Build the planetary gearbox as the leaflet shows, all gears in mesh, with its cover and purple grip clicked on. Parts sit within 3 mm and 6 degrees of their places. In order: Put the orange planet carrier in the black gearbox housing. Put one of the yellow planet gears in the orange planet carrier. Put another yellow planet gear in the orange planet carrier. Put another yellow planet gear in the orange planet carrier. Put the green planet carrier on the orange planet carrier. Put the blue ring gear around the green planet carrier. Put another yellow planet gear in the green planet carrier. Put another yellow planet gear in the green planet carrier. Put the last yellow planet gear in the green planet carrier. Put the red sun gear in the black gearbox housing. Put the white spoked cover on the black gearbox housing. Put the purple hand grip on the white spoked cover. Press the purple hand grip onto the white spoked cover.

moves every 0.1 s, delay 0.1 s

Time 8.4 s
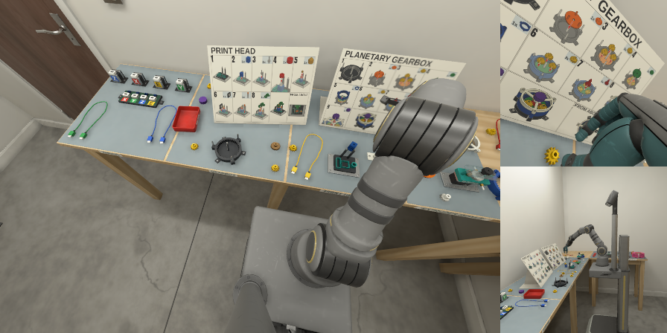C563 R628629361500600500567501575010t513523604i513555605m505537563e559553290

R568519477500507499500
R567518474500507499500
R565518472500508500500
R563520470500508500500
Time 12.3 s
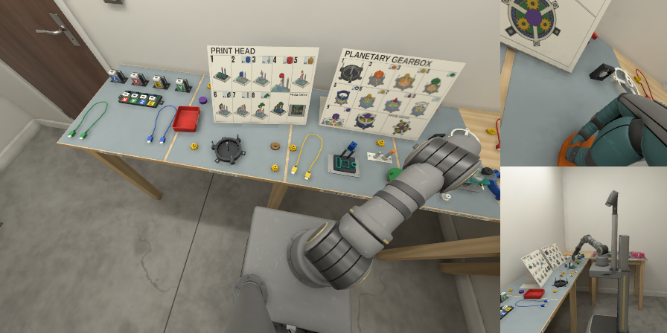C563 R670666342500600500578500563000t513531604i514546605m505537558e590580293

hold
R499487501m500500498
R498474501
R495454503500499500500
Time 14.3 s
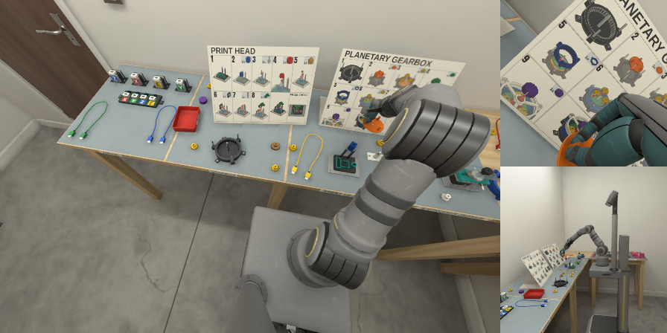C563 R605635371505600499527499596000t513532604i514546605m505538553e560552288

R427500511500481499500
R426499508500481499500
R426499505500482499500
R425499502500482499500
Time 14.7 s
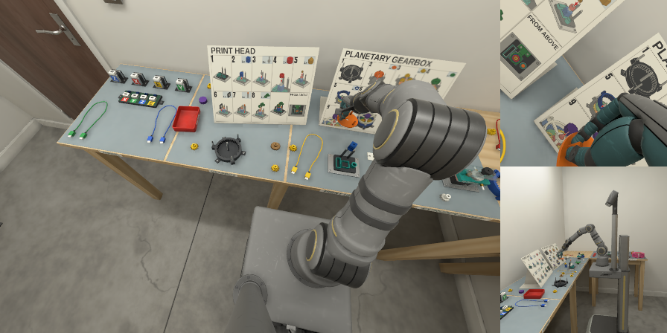C563 R578635375507600500504499600000t513532604i514546605m505538553e553548285

R425500500500482499500
R426500497500482499500
R426500495500482499500
R426499492500482500500
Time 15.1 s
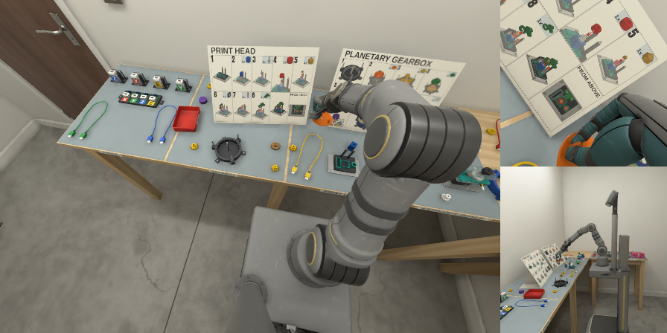C563 R557635374509600502487499599000t513532604i514546605m505538553e549547283

R427500490500483500500
R427500488500483500500
R428500486501483499500
R427499484501483499500
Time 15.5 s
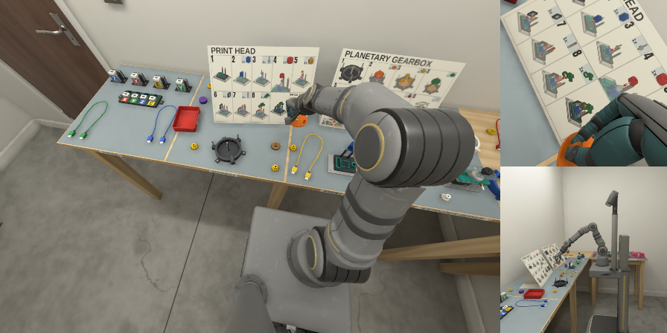C563 R534635371509600504468499595000t513532604i514546605m505538553e544545280

R428499482501484499500
R429499480500484499500
R430500479500485499500
R431501478500485500500
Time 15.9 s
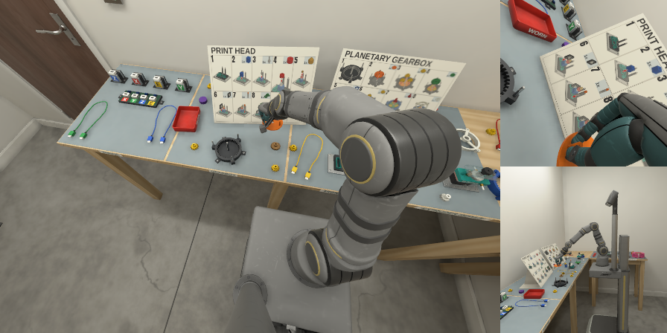C563 R511635366510599506451499587000t513532604i514546605m505538553e539545278

R432503477501485500500
R435506478501485500500
R437509478501486500500
R443515481501487500500
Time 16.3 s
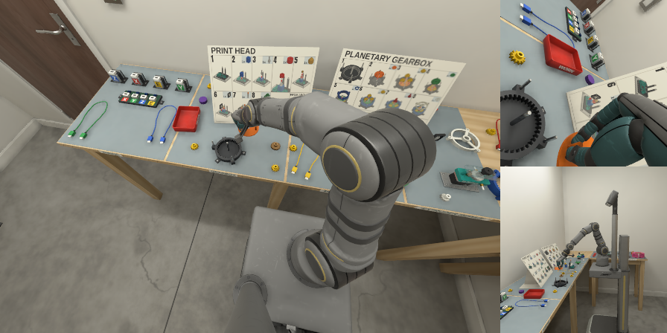C563 R489636358509599509438499578000t513532604i514546605m505538553e534545278

R449522483500489500500t503510497
R463528487500492500500
R476530491500495500500
R489522496
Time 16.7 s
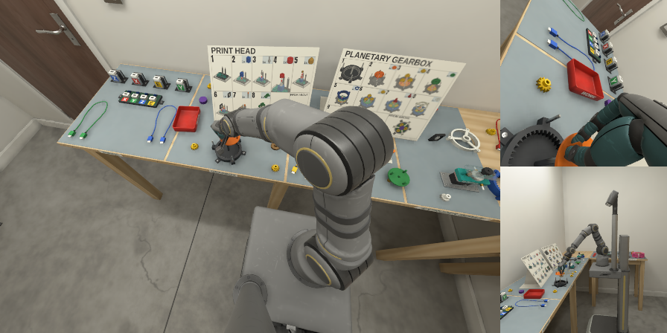C563 R473643353509599510429499570000t514531604i514546605m505538553e527548281

R496512499
hold
hold
hold
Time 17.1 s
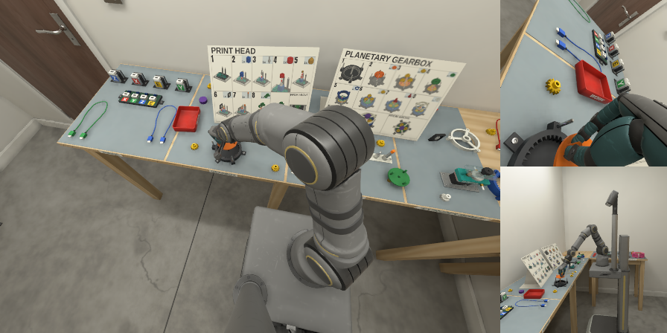C563 R471648352508599510428499569000t515532604i514546605m505538553e523550283

hold
Rt500510496
R502499500
R503499500
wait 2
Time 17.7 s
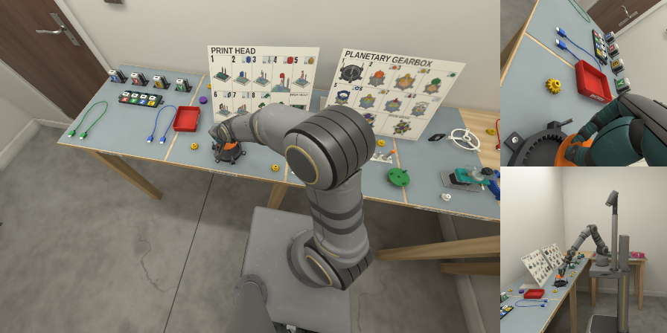C563 R471648352508599510428499569000t514532604i514546605m505538553e524550283

hold
hold
R501502500501495501500
R501504500501492501500
R501507500501491502500
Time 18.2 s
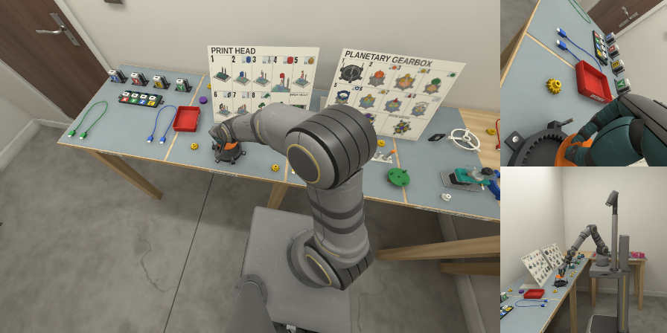C563 R471648352508599511427499568000t514532604i514546605m505538553e524550284

R501508500501492502500
R500509499
R501509500
hold
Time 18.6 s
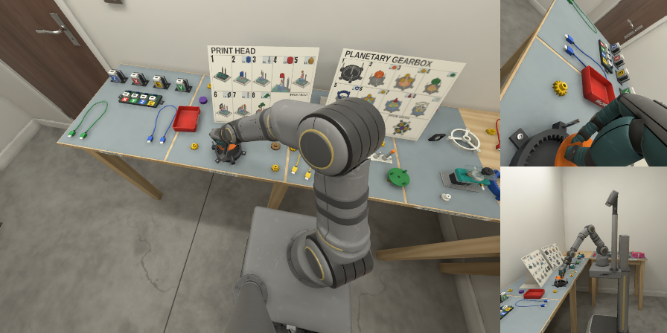C563 R471651352505599512421496562000t514532604i514546605m505538553e529552289

R501503500
hold
hold
R501508500
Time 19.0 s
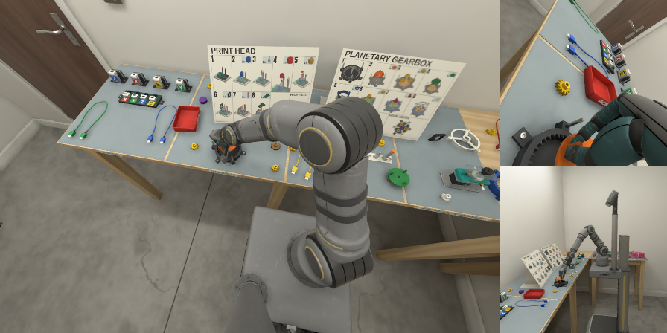C563 R471652352505599512421496561000t514532604i514546605m505538553e529552290

R501517500
R501526500
R501529500
R501527500
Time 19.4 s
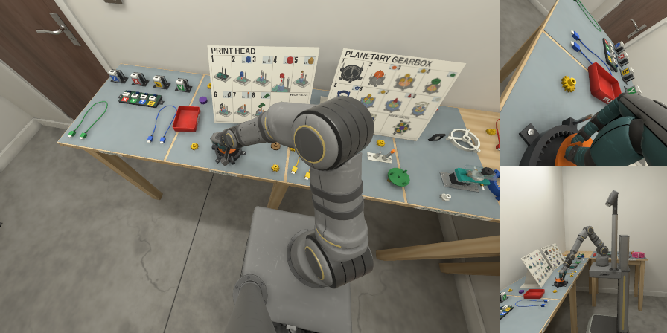C563 R471658352505599512421496561000t514532604i514546605m505538553e528554292

R501521500
R501513500
hold
hold
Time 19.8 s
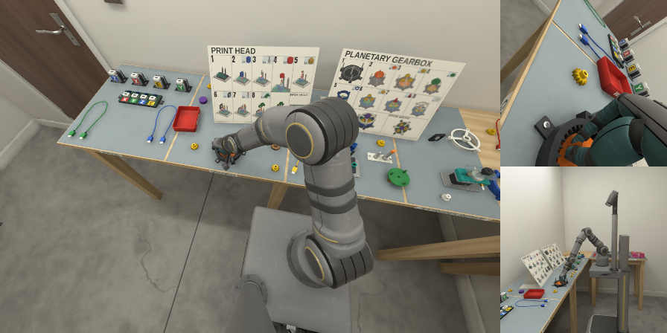C563 R471664352505599512421496561000t514532604i514546605m505538553e526558296

hold
hold
R501493500
R501486500
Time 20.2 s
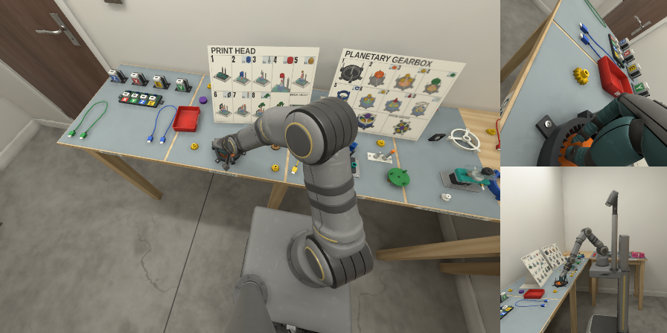C563 R471665352505599512421496561000t514532604i514546605m505538553e526558296

R501480500
R501478499
R501477500
R501477500
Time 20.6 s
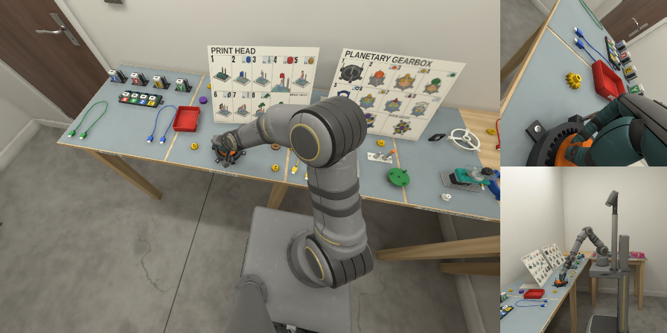C563 R471659352505599512421496561000t514532604i514546605m505538553e527556294

R501477500
R501477500
R501478500
R501479500t500510497
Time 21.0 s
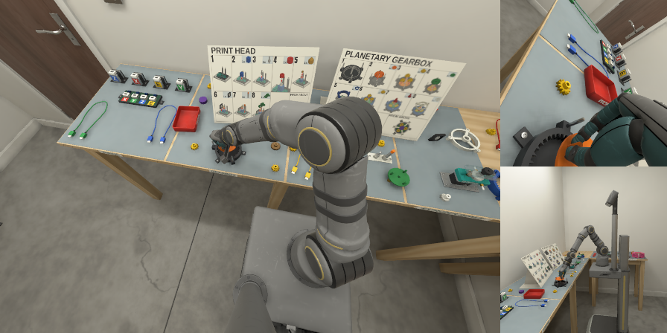C563 R471652352505599512421496561000t514532604i514546605m505538553e529552290

R501485500
hold
R501497500
hold
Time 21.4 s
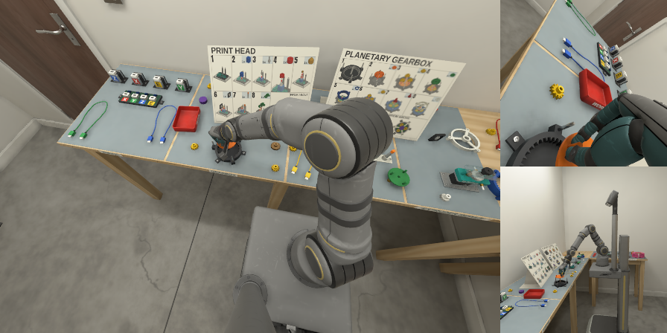C563 R471647352505599512421496561000t513531604i514546605m505538553e530550287

hold
R501505500499503500500
R500510500499506500500
R500514500499506500500
R500513500500504500500
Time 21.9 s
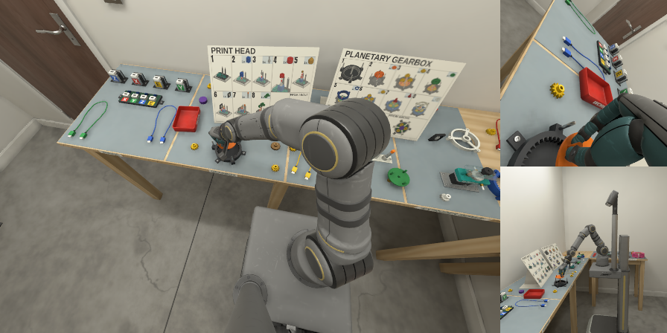C563 R471649352505599511423497563000t513531604i514546605m505538553e529551287

R501509500
R502505500
hold
hold
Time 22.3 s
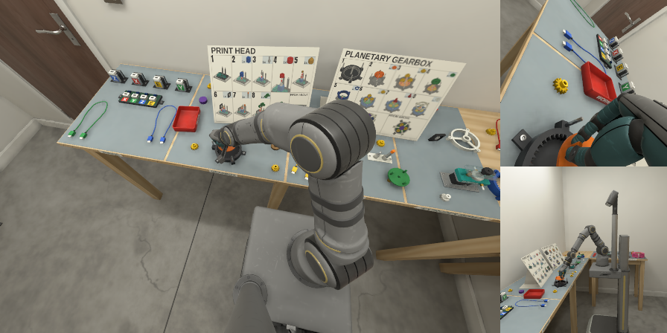C563 R471652352506599511425497566000t513531604i514546605m505538553e526552288

hold
R501508500
R501517500
R501526500
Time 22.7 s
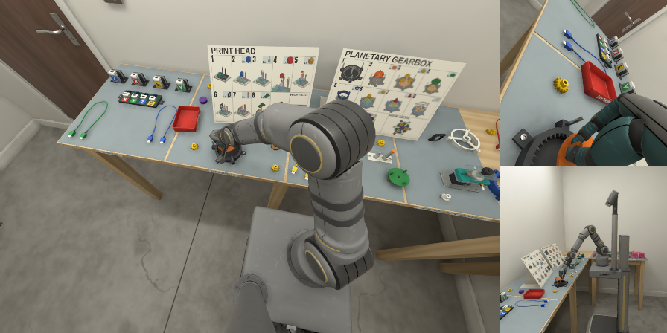C563 R471653352506599511425497566000t513531604i514546605m505538553e526552288

R501529500
R501526500
R501521500
R501513501
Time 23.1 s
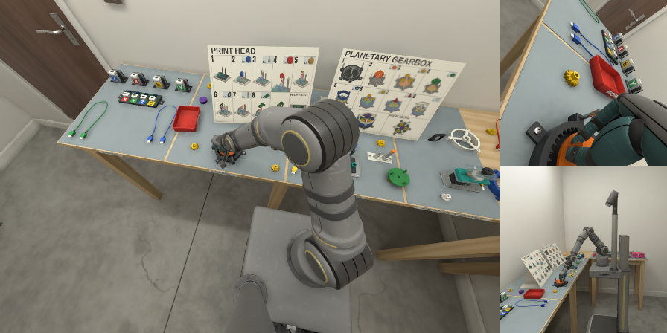C563 R471661352506599511425497566000t513531604i514546605m505538553e523556292

hold
hold
hold
hold
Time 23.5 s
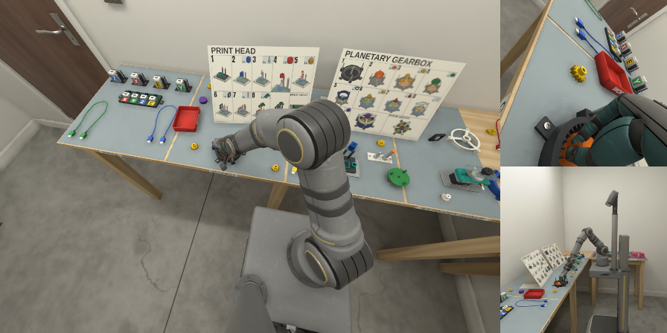C563 R471665352506599511425497566000t513531604i514546605m505538553e523558294

Rt501505498i501495498
Rt499500500i500499500
Rt500499500i500501500
Rt500498500i500502500
Rt500498500i500502500
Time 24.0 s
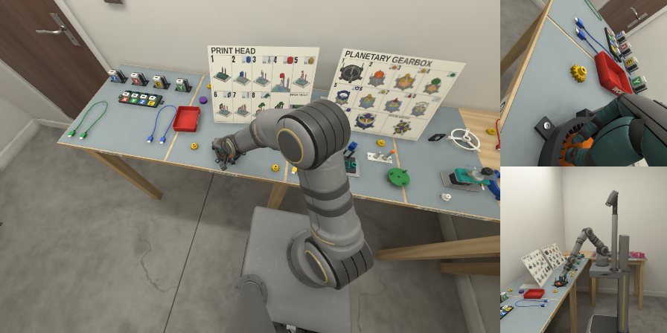C563 R471665352506599511425497566001t513530604i514548605m505538553e523558294

Rt500497500i499503500
Rt500496500i499505500m500499503
hold
Rm500499506
Rm500500503
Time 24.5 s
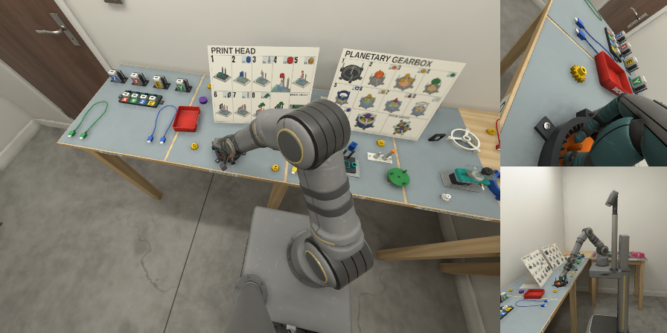C563 R471665352506599511425497566006t513526604i513553605m505537556e523558294

R501493500
R501482500m500500502
R499465500
R497450501
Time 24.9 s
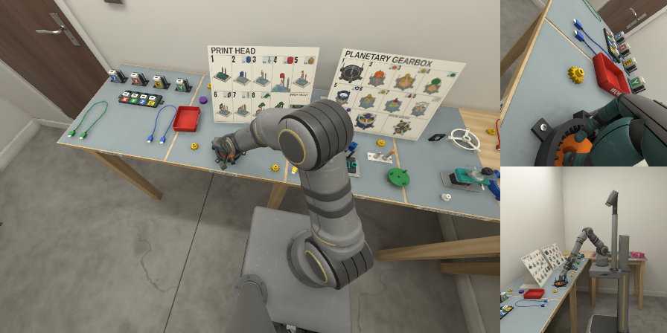C563 R471662352506599511425497566007t513525604i513553605m505537559e523557293

R490449503m500500502
R481462507i499500500
R478479507m500500502
R483492506
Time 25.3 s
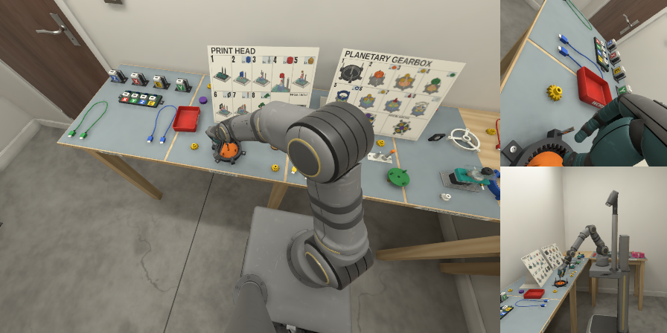C563 R467648354506599511425497566007t513525604i513553605m505537561e525551286

hold
hold
hold
hold
Rt500499500i500502500
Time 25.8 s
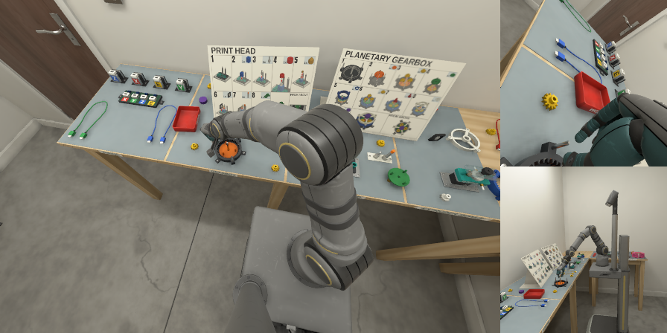C563 R464647354506599511425497566007t513525604i513554605m506537562e522552286

Rt500491502i500510502
Rt500479502i500523501
Rt500470500i500530499
Rt500473497i500525496
hold
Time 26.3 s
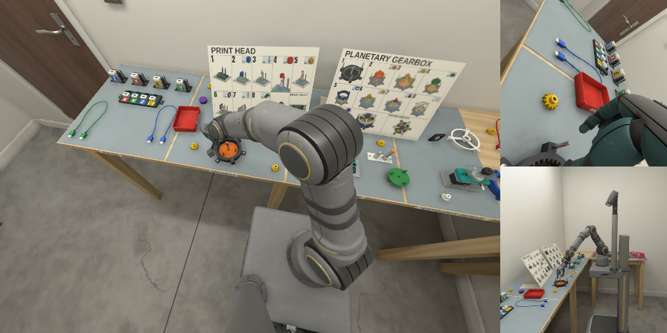C563 R464647354506599511425497566044t512502606i512580606m506537562e522552286

hold
Rt500496499
hold
R499500501t500507501i500497500
R491503504499502501500t500511498i500492495
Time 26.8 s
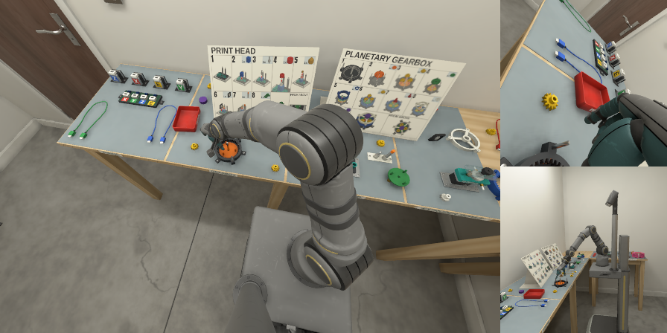C563 R464647354506599511425497566059t513489603i512585605m505537562e522552286

R480506508498504503500t500514492i500489491
R467511512497507504500t500512488i500492489
R458514516496509506500t500511489i500492489
R453518517496510506500t501512493i501491493
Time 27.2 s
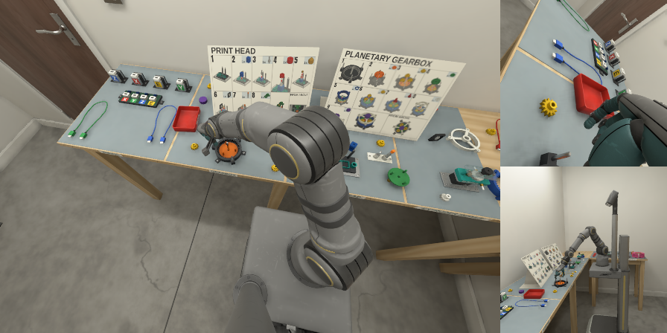C563 R459648356504599509427497569037t513505597i513573598m506537562e518555287

R454520517496509507500t501511497i501490497
R464521513498507505500i501494499
R475520510499505504500t500503500i500495500
R487514505i500497500
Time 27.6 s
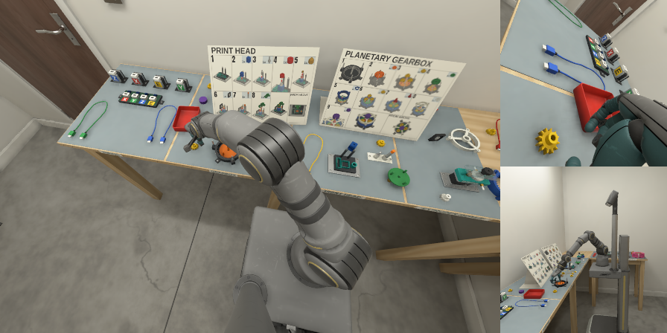C563 R444655361499600504435496576019t514517591i514562592m505537562e507566291

hold
Rt500501500
Rt500500499i500498499
Rt501502499i501496499m500500499
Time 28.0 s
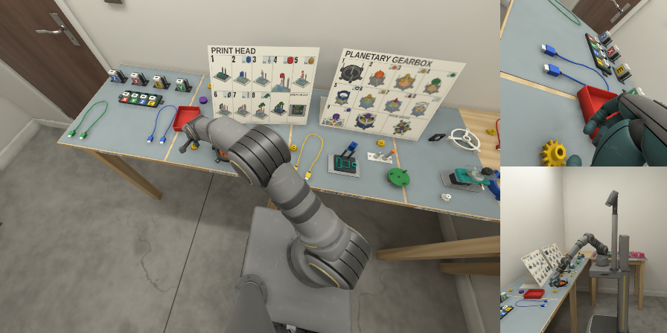C563 R440658363497600504437495577017t513519591i514559592m506537562e503570292

Rt500500499i500499500m500500501
R500505501t501501500i500501500
R500515501499500501500m500500501
R499524501t500501500i500501500
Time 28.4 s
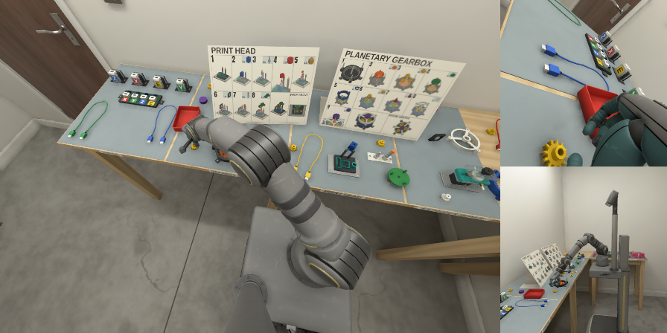C563 R440659363497600504437495577015t514520590i514558591m505537563e503570292

R499529501
R500523501
R500515500
hold
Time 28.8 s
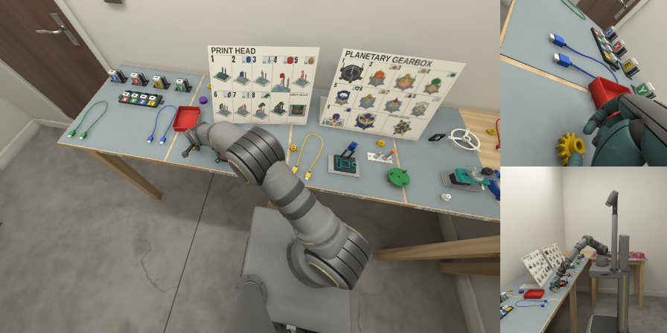C563 R440667363496600503437495577014t514520590i514559591m505537563e502575295

R501501500
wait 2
Rt500503500i500497500
Rt500505500i500495500
hold
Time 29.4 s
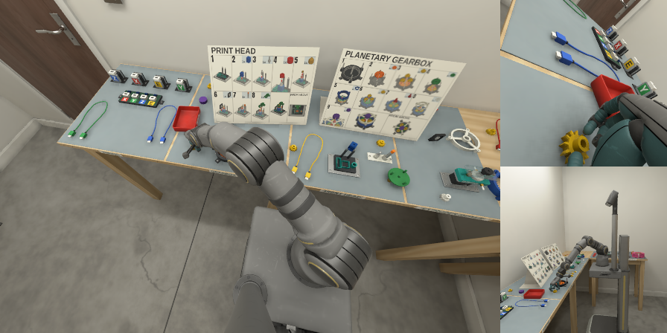C563 R440668363496600504437495577013t514522590i514557591m505537563e502575295

Ri501495500
Ri501495500
Rt501501500i501495500
Rt500502500i500495500
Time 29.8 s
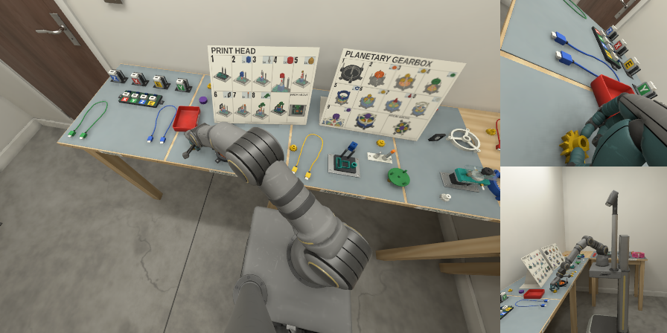C563 R440668363496600504437495577006t514525590i515551591m506537563e502575295

Rt500499500i500499500
Rt500501499i500499499m500500499
Rt501503498i501497498m500500497
Rt501506497i501495497
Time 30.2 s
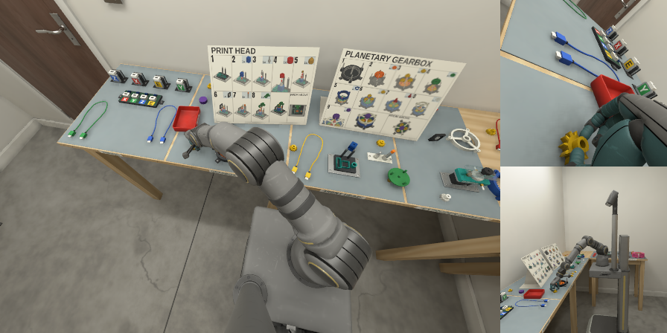C563 R440668363496600504437495577005t514525590i515549591m506537562e502575295

Rt501505498m500500497
Rt501506499i501494498m500500497
hold
Rt500506498m500500497
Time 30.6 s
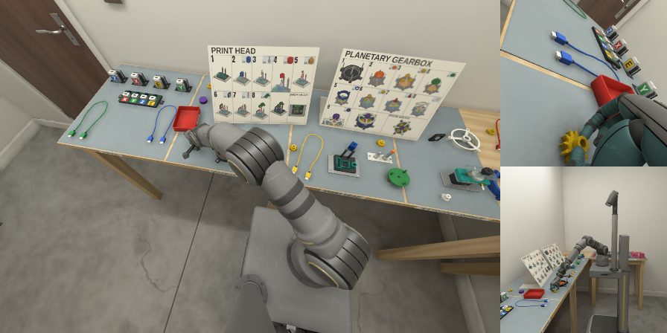C563 R440668363496600504437495577004t515526590i516549591m506537558e502575295

hold
hold
R501493500m500500498
R502482499
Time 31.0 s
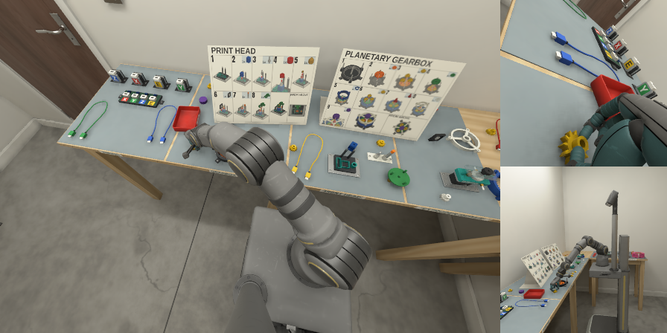C563 R440668363496600504437495577003t515526590i516549592m506537556e502575295

R506467498
R512453495500499500500i501494497m500501498
R525449491500497500500
R539453487500494500500
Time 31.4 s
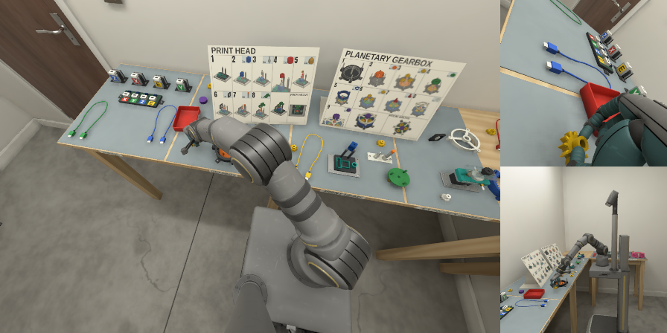C563 R442658362496600504436495577004t514527590i516549592m506537554e504570293

R552467485500492500500
R560482483500490500500
R561496482500490499500
R558506483500490499500
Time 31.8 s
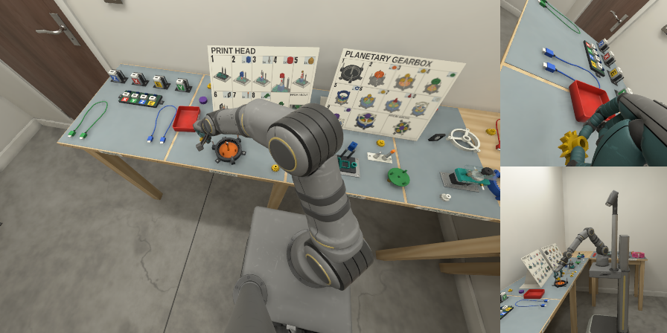C563 R457648357495600504430494572004t514527590i516549592m506538553e519557291

R546514486500492499500
R530522491
R514521496
R505515499
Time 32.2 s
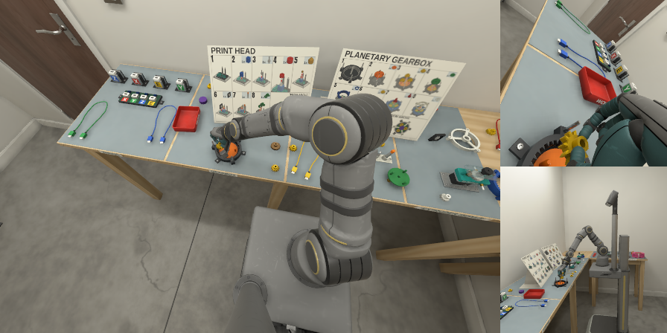C563 R471653353496600504425495565004t514527590i516549592m506538553e535555295

hold
hold
hold
R501509500501505501500
R501517500502509502500
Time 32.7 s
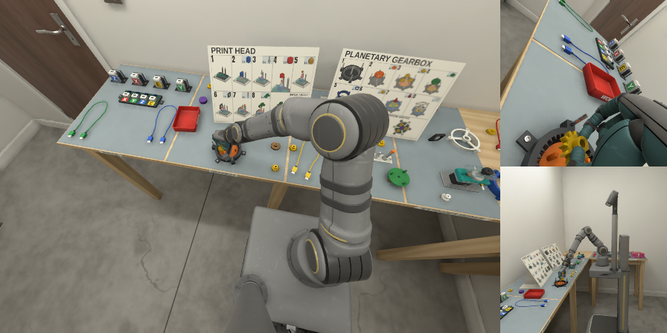C563 R471655353496600503425495565004t514527590i516549592m506538553e536556296

R501523499
R501523499501506501500e492510509
R501520500501501500500
R501517500500499500500
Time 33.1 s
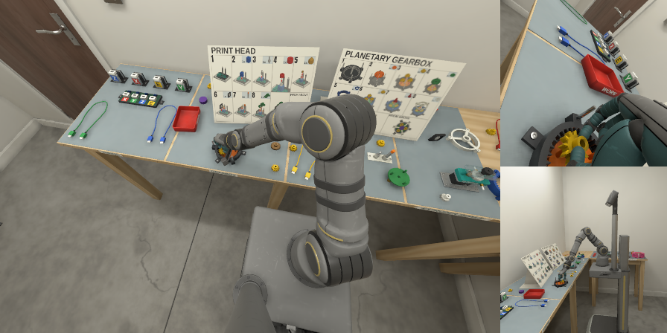C563 R471661353495600505430493571004t514527590i516549592m506538553e532557298

R500511500
hold
R501501500
hold
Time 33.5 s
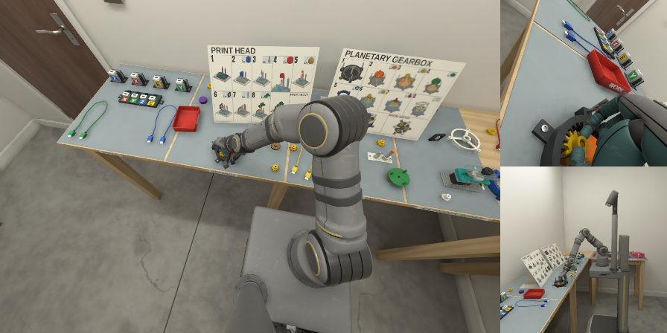C563 R471666353495600505429493570004t514527590i516549592m506538553e532560301

hold
hold
Rt501503499i500497498
R501499500t500500499i500499500
Rt500499500i500501500
